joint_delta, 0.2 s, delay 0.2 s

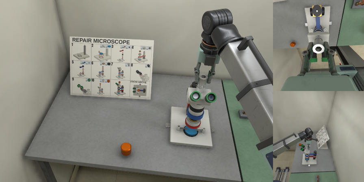R joints 65 111 117 117 0 -110 26, 324 -591 314, 0 -1 -100, -100 2 0, 32. Torso joints 587. Base. Camera 486 142 891, 9 -73 -67, -99 -12 1

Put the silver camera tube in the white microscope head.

R500492498498500508500490 B500500500
